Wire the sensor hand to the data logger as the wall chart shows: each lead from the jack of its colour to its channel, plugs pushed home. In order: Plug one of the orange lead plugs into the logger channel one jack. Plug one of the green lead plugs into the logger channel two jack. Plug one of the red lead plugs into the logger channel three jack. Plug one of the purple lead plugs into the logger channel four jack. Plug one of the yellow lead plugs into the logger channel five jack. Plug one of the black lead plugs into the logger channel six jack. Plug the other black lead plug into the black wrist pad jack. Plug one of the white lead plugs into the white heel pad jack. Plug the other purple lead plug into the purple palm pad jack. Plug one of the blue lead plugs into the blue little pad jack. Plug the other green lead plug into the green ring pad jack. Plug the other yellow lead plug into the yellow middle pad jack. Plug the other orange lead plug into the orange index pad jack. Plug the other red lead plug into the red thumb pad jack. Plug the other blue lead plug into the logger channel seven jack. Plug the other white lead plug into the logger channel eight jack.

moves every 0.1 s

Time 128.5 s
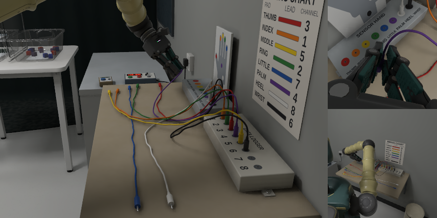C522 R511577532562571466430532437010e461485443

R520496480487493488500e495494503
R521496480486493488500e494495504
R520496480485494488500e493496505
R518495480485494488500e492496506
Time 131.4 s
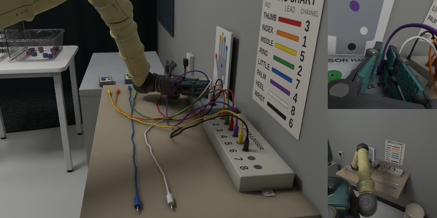C522 R534587507593498463463501407010e454495456

R500504500
R500500500
R500499500
hold
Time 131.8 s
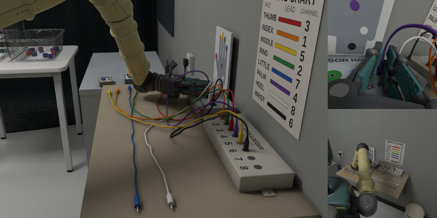C522 R534587507593499463463500407010e454494456

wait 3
R499498500
hold
hold
R499498500500500500514
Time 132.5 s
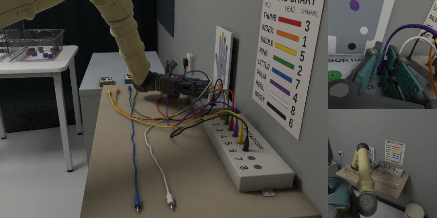C522 R534587507593500463463500407011e454494456

R499498500500500500512
hold
hold
hold
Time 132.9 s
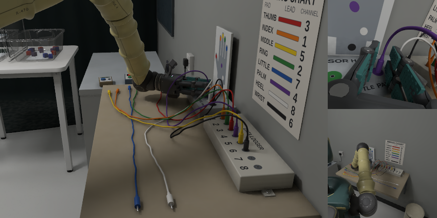C522 R534587507593500463463500407022e454494456

hold
R493498502
R486495506501500501500e497494500
R478487512505501503500e495487498
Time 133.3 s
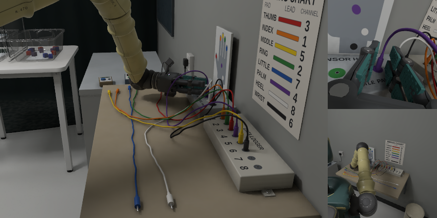C522 R530585509593502463463501407022e453492456

R474481515509503505500e494481496
R473482517513504507500e496481493
R474487517515505508500e500485491
R476494516516505509500e503490491
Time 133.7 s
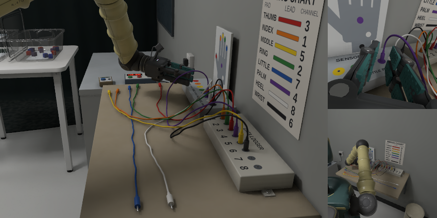C522 R518578516589519460457515411022e451485453

R477499515516505510500e505493491
R476502516515505510500e506496491
R476501516515505511500e507497491
R476502516515506511500e507498491
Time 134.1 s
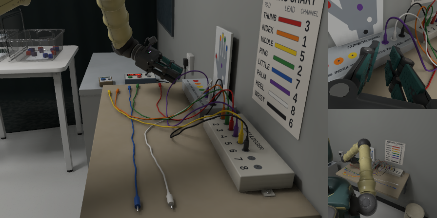C522 R509579522583539460449525418022e453482449

R476502516515506511500e507499491
R476502516514506512500e508501491
R476502516514506512500e509502490
R477502515513506512500e509503491
